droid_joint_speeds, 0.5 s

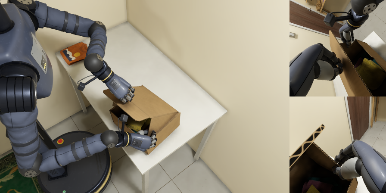R joints -17 15 3 115 8 -37 73, 510 -264 967, 58 53 -62, 67 -74 0, 0, tips 15 36 124, 21 51 124, 5 50 125, -13 61 121, -28 49 109. L joints 59 4 -81 113 25 -86 25, 425 -134 1094, 35 16 -92, -42 91 0, 0, tips 14 -43 124, 21 -53 125, 4 -50 125, -12 -51 121, -27 -53 110. Torso joints 863. Base. Camera 347 -730 1933, 16 56 -81, 96 -27 0

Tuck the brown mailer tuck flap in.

[0.02, 0.18, -0.03, -0.12, 0.32, 0.10, 0.00, 1.00, 0.000, 0.000, 0.000, 0.000, 0.000, 0.000, 0.000, 0.000, 0.000, 0.000, 0.000, 0.000, 0.000, 0.000, 0.000, -0.03, 0.10, 0.13, 0.10, 0.03, 0.16, 0.02, 1.00, 0.000, 0.000, 0.000, 0.000, 0.000, 0.000, 0.000, 0.000, 0.000, 0.000, 0.000, 0.000, 0.000, 0.000, 0.000, 0.000, 0.000, 0.000, 0.000]
